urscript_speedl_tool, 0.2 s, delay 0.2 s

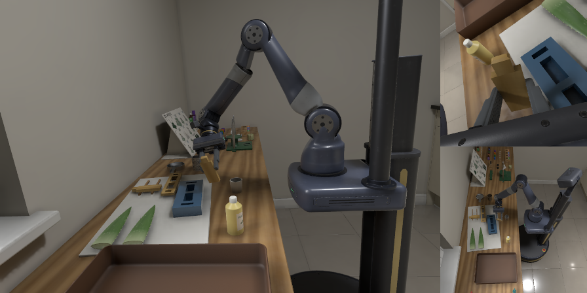R -60 281 863, -3 70 -72, -96 18 21, 39. Base. Camera 1233, -2 24 97, 100 8 0

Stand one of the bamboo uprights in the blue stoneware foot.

speedl(in_tool([0.004, -0.002, 0.000, 0.00, 0.00, 0.00]), a=5)
rq_move(191)
set_base([0.000, 0.000, 0.00])
